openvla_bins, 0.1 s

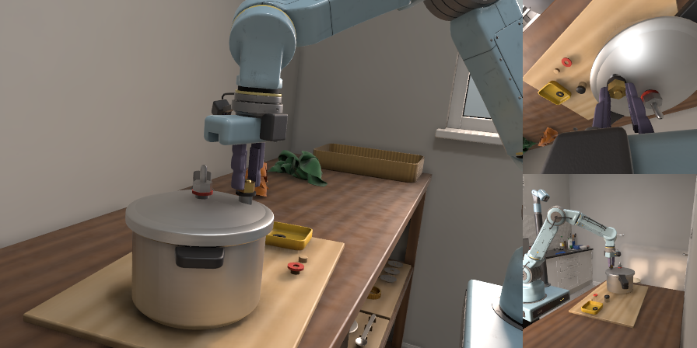R -14 6 653, -8 97 21, -66 10 -74, 20. Camera 335, 8 -97 -21

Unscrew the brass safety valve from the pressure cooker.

128 128 128 127 129 127 115
